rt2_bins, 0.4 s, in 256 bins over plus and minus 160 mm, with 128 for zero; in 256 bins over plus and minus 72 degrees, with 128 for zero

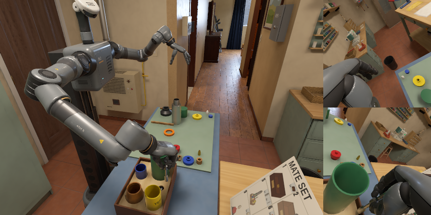R 531 -529 170, 3 1 -100, 85 52 4, 6, tips 17 36 123, 25 60 124, 6 57 124, -13 42 57. L 565 215 377, 0 0 -100, -100 0 0, 96, tips 17 13 122, 29 -106 123, 6 -107 125, -18 -107 121. Base. Camera 590 -1009 663, -12 88 -46, 99 11 -4

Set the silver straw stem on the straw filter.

0 113 121 114 128 128 127 255 128 128 128 128 127 128 128 128 128 128 128 128 128 128 128 128 128 128 0 128 128 128 128 128 128 128 128 128 128 128 128 128 128 128
